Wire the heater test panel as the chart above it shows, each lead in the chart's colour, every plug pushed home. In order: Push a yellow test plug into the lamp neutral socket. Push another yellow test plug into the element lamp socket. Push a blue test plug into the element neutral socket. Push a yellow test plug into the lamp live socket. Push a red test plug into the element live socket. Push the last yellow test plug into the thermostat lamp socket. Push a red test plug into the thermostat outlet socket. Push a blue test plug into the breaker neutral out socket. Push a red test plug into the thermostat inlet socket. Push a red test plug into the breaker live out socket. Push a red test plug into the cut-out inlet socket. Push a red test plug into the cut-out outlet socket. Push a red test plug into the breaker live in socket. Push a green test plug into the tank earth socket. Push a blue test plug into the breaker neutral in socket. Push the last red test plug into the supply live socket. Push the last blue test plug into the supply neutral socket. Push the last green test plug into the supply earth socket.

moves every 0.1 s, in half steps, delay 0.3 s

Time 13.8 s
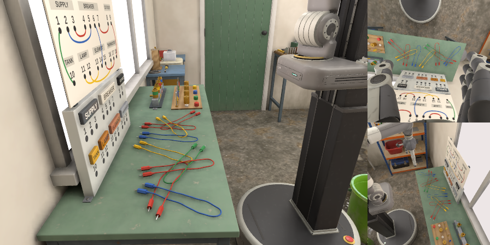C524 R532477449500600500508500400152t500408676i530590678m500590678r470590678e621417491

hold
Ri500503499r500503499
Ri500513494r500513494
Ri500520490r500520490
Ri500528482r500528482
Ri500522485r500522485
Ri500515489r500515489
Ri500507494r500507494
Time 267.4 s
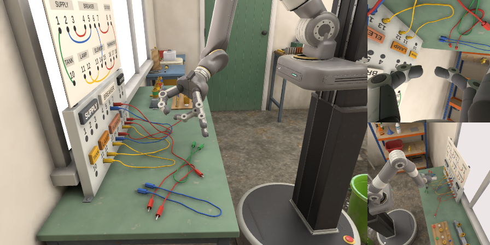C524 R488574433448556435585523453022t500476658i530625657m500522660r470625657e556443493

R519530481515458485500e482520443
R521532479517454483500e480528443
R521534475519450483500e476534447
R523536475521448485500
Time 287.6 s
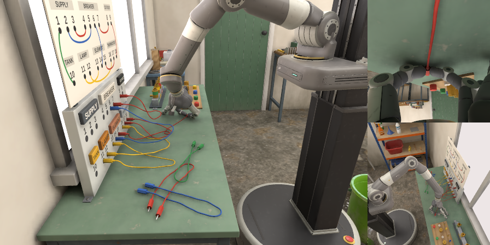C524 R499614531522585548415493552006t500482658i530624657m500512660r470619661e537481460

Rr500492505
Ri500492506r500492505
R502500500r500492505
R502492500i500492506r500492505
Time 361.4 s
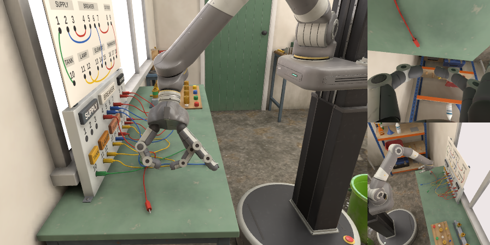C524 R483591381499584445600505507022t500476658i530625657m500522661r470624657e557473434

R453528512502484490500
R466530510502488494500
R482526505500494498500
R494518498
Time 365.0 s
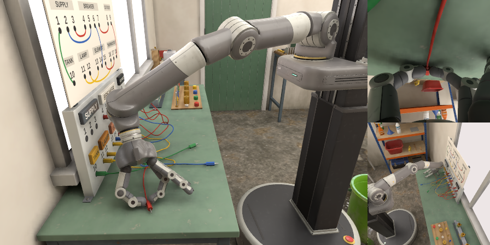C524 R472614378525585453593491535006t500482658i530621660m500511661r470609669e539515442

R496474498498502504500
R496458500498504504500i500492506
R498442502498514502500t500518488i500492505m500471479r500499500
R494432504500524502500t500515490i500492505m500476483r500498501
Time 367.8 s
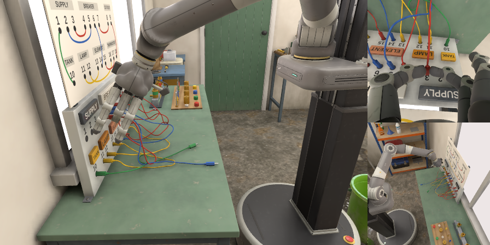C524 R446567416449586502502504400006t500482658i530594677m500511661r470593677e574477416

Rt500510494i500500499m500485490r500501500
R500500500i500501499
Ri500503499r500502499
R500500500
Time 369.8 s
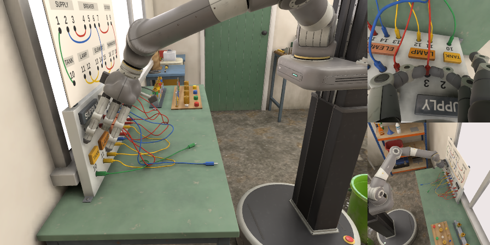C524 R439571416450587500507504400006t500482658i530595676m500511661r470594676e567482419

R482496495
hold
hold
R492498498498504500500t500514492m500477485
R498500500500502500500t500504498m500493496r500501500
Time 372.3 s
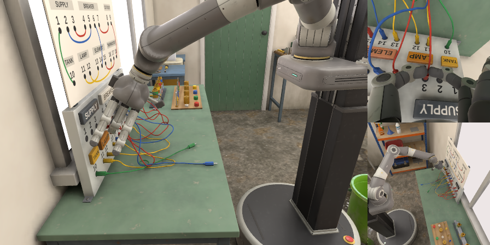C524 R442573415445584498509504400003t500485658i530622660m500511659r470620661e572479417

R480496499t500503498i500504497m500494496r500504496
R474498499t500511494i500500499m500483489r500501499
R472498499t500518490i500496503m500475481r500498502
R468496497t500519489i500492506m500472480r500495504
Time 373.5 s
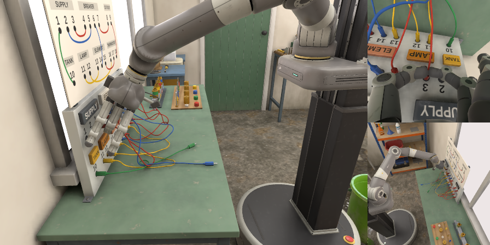C524 R440574416446584498509504400000t500487656i530607670m500508658r470605672e569481418

R500494498t500489503m500515503r500518486
R514488499t500488504i500509493m500516504r500511491
R526482501t500490503m500507501
R536470502500498500500t500496500m500501500r500502498
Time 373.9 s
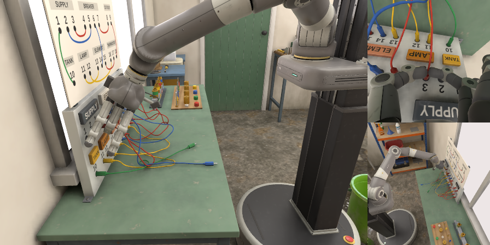C524 R440573415445584498509503400010t500482656i530621660m500516659r470620662e570480418

R538458502500496500500t500500499r500501499
R540456502500488498500t500502499i500501499
R540460506500478498500t500502500r500502498
R540474510500468498500r500502498e506420552
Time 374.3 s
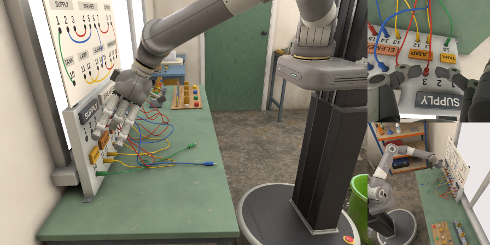C524 R447567415445583497511503401025t500474658i530624658m500522660r470624658e576473417

R538488510500458498500
R536496510498452498500
R536502510498448498500
R536504510498446500500
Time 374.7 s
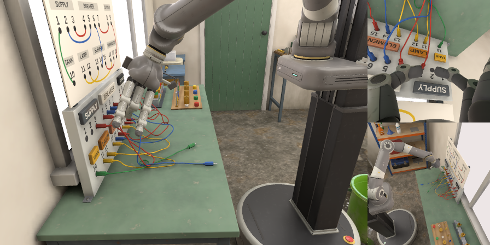C524 R456561416448584484534503406022t500476658i530623658m500522660r470623659e579456428

R536506510498442500500
R538506512498438498500
R538506512498436498500
R540508512500436498500
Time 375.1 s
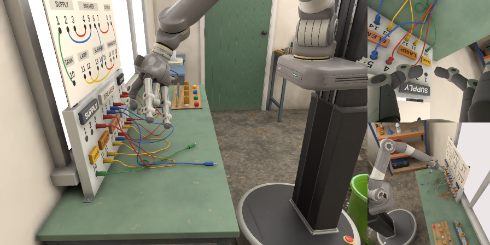C524 R464562418459584464569503428022t500476658i530623658m500522660r470623659e573446443

R538508512500436496500
R538508512500436496500
R538510512500436496500
R542512510500436496500e466526508
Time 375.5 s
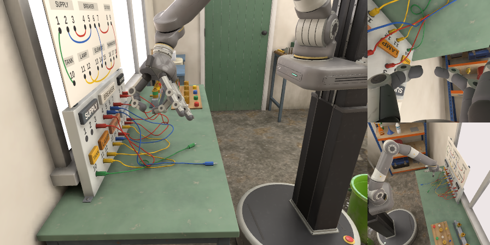C524 R473563419481584449595502468022t500476658i530623658m500522660r470623659e566446452

R548516506500436498500
R558526503500438498500
R568534497500438496500
R578540493502438496500
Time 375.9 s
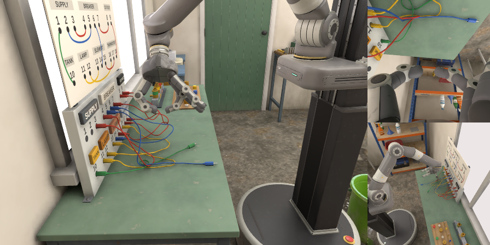C524 R483565421508584447599501517022t500476658i530623658m500522660r470623659e559451455

R585546490504438498500
R587548488502438498500
R578550491502438496500
R562550497504438496500
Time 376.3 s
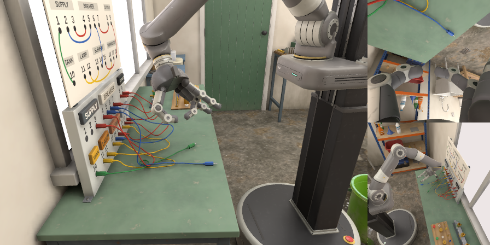C524 R501574420533584458580499560022t500476658i530623658m500522660r470623659e556455452

R540550504506438498500
R518552509504440500500
R499556514504446500500
R491556516504456500500
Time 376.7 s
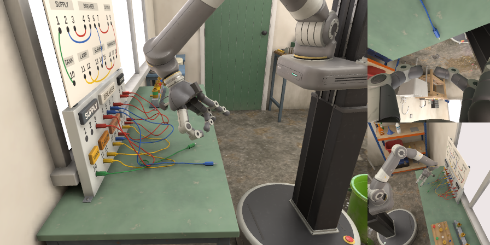C524 R515585419550584480542496591022t500476658i530623658m500522660r470623659e556463443

R493552512504468500500
R498544508502480500500
R500532504
R502520502500498502500
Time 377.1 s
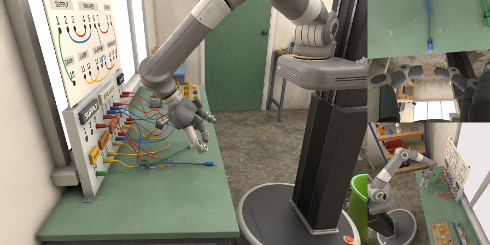C524 R514596423554584499511494599022t500476658i530623658m500522660r470623659e553473439

hold
hold
hold
R500518500500504500500
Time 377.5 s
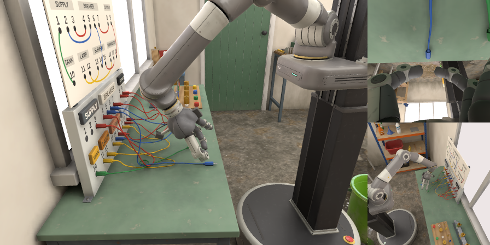C524 R514602424553585503504493600022t500476658i530623658m500522660r470623659e551479436

R502538502500506500500
R502548502500506500500
R500546502500506500500
R502536502
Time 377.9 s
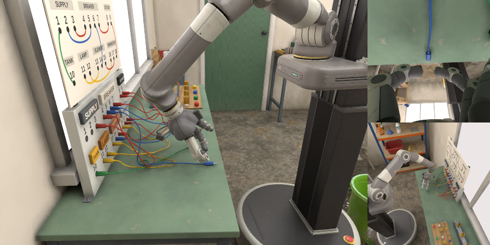C524 R515606424553585502506493600022t500476658i530623658m500522660r470623659e550482436

R500522502
R500510500
Rt500503500m500496500r500502498
Rt500504501m500495500
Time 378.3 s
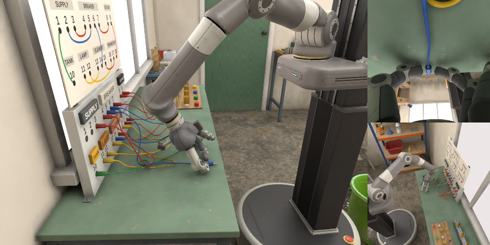C524 R515614424554584501509493599022t500476657i530624657m500522660r470623659e548487436

hold
Rt500503501m500495500
Rt500503501m500495500
Rt500503501m500495500
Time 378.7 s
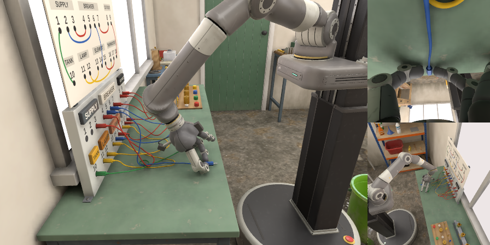C524 R515614423553585501509493599015t500479657i530625657m500518660r470622659e548487435

Rt500503500m500495500
Rt500504500m500495500
Rt500502499i500499501m500495497r500502498
Rt500509495i500496503m500484490r500499500
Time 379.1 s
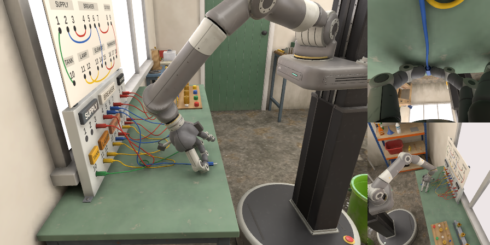C524 R515614423553585501509493599007t500482658i530625657m500513660r470622659e548487435

Rt500515490i500493506m500474481r500496503
Rt500517489i500491507m500471478r500493505
Rt500519488i500493506m500470477r500494505
Rt500519489i500493506m500469477r500496503
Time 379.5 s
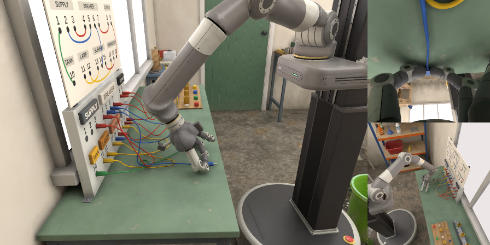C524 R515614424553585501509493599006t500483657i530625657m500512660r470617663e548487435

Ri500493506r500498501
hold
hold
R500500500i500493506r500496503
R500492500r500494503
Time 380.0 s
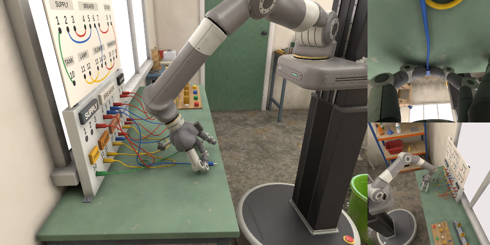C524 R515614424553585502509492599006t500483657i530623658m500512661r470609670e548487435

R502476500i500492506m500469475r500495503
R502460500496504500500i500492506r500499500
R502450498496514500500t500516490i500492506m500470477r500497501
R502450494494524500500t500513492i500492505m500474481r500495503
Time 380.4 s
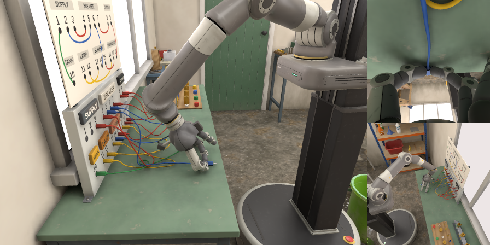C524 R515613424553585502509492599006t500484658i530619662m500513662r470604673e549485436

R504458490492534502500t500510494i500492505m500479485r500492504
R507466488492546502500t500507496i500492505m500483488
R507472484490554504500i500492505r500498501
R505478484490556506500i500492504r500499500
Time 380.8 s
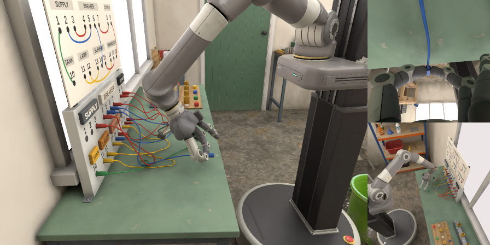C524 R515602422552585491523496597006t500484658i530609669m500513662r470600674e551474440

R501476486490558506500t500510494i500496502m500480486
R495474486492558506500t500512493i500498501m500478484e527448521
R487470487494558506500t500514492i500497501m500475481r500499500e531450517
R481466487496558506500t500515491i500498501m500472479
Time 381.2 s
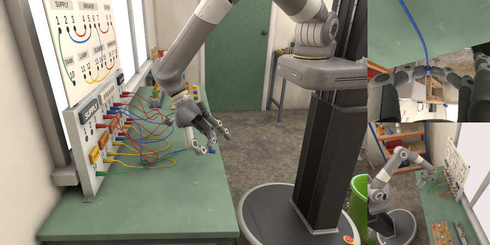C524 R516597418540585466560504580006t500483658i530599675m500512661r470596676e555462446

R476462489496558506500t500517489i500498501m500470476
R472462489498560506500t500518489i500498501m500469475
R470462489498560506500i500498500
R473462487500558506500i500499500
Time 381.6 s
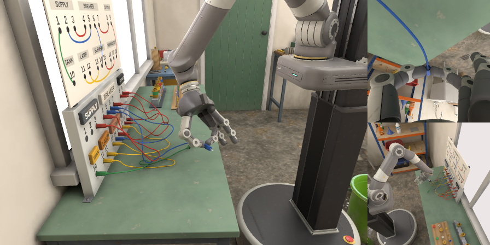C524 R512590415516585449589510545006t500483658i530597676m500512661r470594676e562451450

R473460487500558508500i500499500
R471460487500558508500
R467462487502560506500
R463462486504560506500e553478484
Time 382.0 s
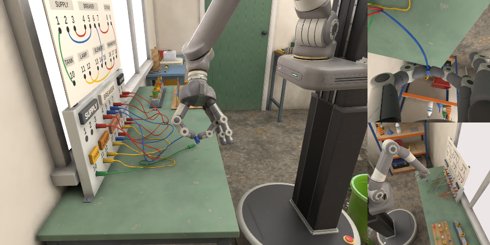C524 R505581412488584447599515501006t500483658i530595676m500512661r470594676e572441452

R455462486504558506500
R449464486504556506500
R456476490504542506500
R468484493504524504500
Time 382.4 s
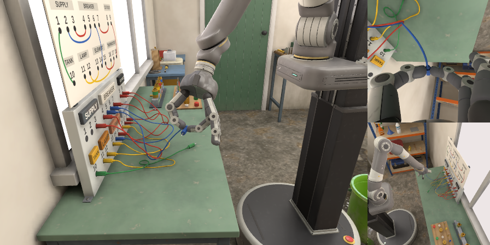C524 R496573410462583460588519457006t500483658i530595676m500512661r470594676e583436450

R474486495504518502500t500517490m500470476r500499500
R476488497502518502500t500513492i500496502m500474480r500496501
R478490491502518502500t500510495i500494502m500479485r500494502
R476490495502518502500t500508496i500496502m500482487r500497501
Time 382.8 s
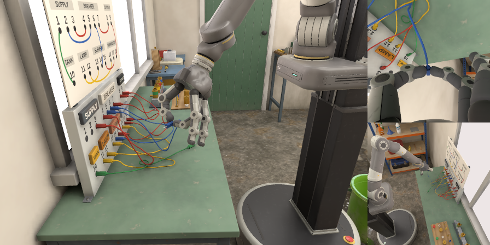C524 R488568409450583474572523435006t500483658i530595676m500512661r470594676e585437446

R474488497502520502500i500500499m500483488r500501500
R466484496504526504500i500503499m500486491r500503499
R460482492504530504500t500509494r500503499
R458480490504532502500t500511492i500503499m500485491r500503499
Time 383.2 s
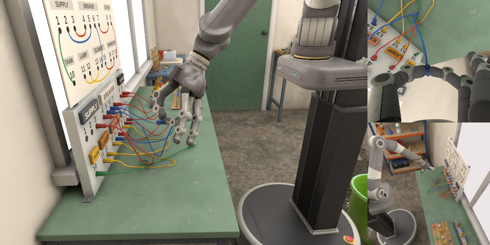C524 R482565408446583482562525426004t500482659i530590678m500510659r470590678e593444432

R454478494504534502500i500501500r500501500
R448478494504538504500t500512492r500501500
R446478492506540502500t500514491m500482489
R440484491506540502500t500516489m500480487
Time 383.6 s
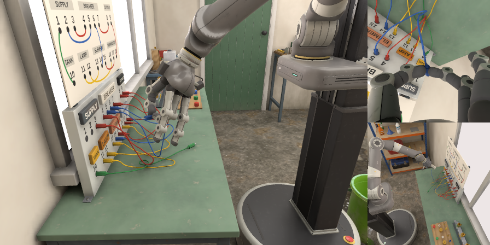C524 R473561407443582497544528414004t500482659i530593677m500509658r470593677e601461413

R432492493506542502500t500518488i500501500m500477485
R434510495504534502500t500519486m500475483
R442530497502524502500t500520485m500474482
R452544498500512502500t500523484m500473482
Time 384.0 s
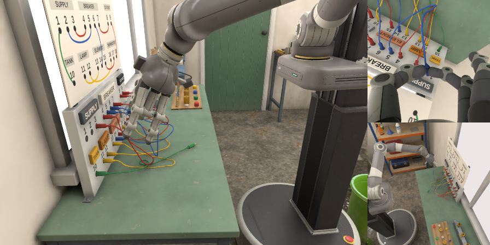C524 R461556406444581518516532407004t500482660i530594677m500509658r470594677e593483405

R460552500i500500499
R468548501t500523483m500475484
R476536499m500477486
R482522499t500519486m500477485
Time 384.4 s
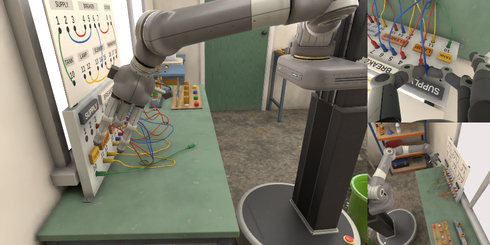C524 R449564406447580529501534406002t500482661i530595677m500507657r470594677e579496407

R488514499t500519487
R494506500
R500502500500500500500t500520486m500477484
Ri500500501m500476484
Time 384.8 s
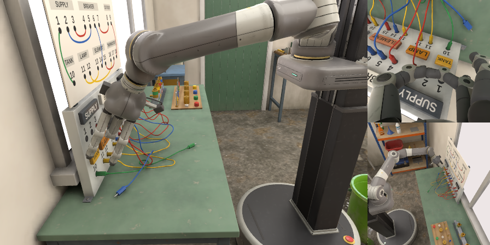C524 R443571406447580528501534406000t500486658i530595676m500503655r470594677e575500408

hold
Rt500517488i500493503m500480487r500495502
R506500498t500514490i500492503m500485491r500492503
R512500497t500510493i500491504m500490495r500491503
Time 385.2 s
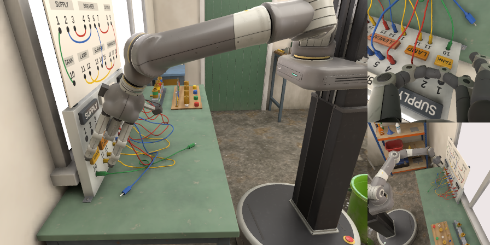C524 R443572406447580528501534406000t500486659i530596676m500503656r470594677e575501408

R520500491498502500500t500506495i500491503m500495498r500491503
R529504485494504500500t500502497i500491503m500501501r500491503
R533514471486510499500t500500498i500502499m500504503r500503499
R536524456476516501500i500515494r500515494
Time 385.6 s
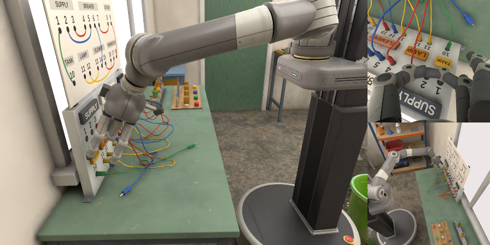C524 R445572405447580528501534406000t500485659i530587680m500503656r470586680e577500407

R528538447470520503500i500521491m500503502r500521491
R521550443464524504500t500503498i500520491m500499499r500520491
R510562448466526504500t500510494i500513493m500487491r500514493
R502570460470524505500t500516489i500505497m500478483r500505497
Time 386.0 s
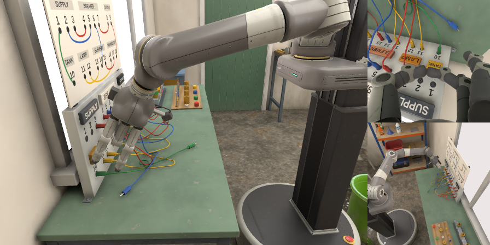C524 R452576397449583522492521402000t500485658i530591678m500506658r470591678e582500405

R493568474478520505500t500514490i500495503m500480485r500493504
R487560487486516503500t500509494i500492505m500486490
R488544493490512504500t500505497i500492504m500491495r500491504
R492530498494506502500t500501499i500491504m500497498r500491504
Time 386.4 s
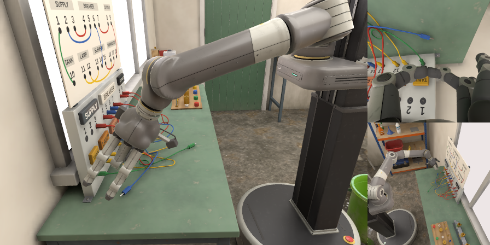C524 R454590387448585512473497404000t500488656i530606671m500505656r470606671e581507404

R498514498496502502500t500497500i500491504m500503501r500491504
Rt500496501i500495502m500505502r500494502
R500500500i500504498r500505498
Rt500501500i500512494m500499500r500513494
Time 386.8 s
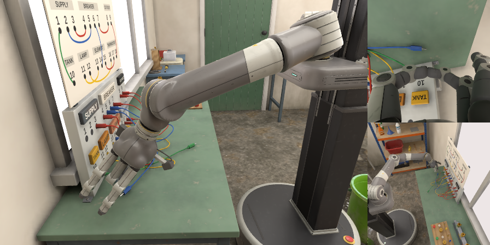C524 R451599385447584511465490407000t500487656i530596676m500505657r470594676e579513405

R498500502t500498501i500532479m500504502r500534479
R488510505500504500500t500501501m500501502r500528481
R476520509498508500500t500502501m500501502
R467534515498510500500i500507494m500498501
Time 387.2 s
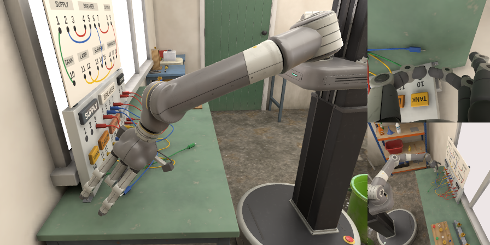C524 R451599385447584510465489407001t500484656i530600674m500508658r470600674e579513405

R467540515498512500500t500503500
R479544513t500503500m500498500
R492542510t500503500
R500532506t500503500
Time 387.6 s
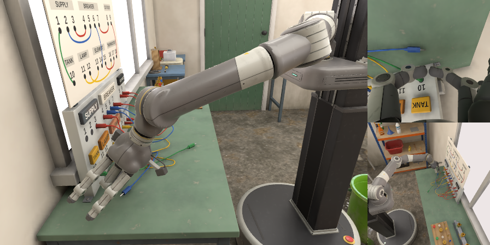C524 R446605387448584513459489409000t500486657i530624657m500509660r470624657e571520410

R500520502t500503498i500499501m500493496r500499502
R506510498500498502500t500510493i500496504m500482488r500495504
R516504495500494502500t500516488i500493506m500472479r500493506
R526500491500492500500t500517489i500492506m500472479r500492506
